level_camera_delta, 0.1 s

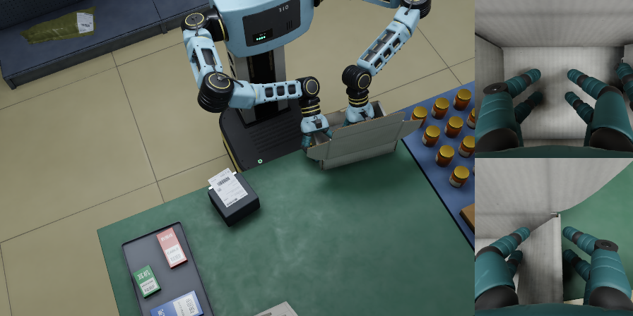R 89 1542 879, 18 64 -75, -97 -1 -24, 42, tips 19 -39 131, 19 19 131, -19 22 131, -19 -55 131. L 224 1562 947, 9 90 -42, -98 0 -22, 34, tips 18 25 131, 19 -25 131, -19 -24 131, -19 24 131. Base. Camera 2368, -10 86 50, 99 12 0

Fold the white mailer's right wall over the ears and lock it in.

R500502498500500501495t500500500i500494500m500495500r500502501 L498515500500499499501t500501500i500499500m500501501r500523503 B500500500
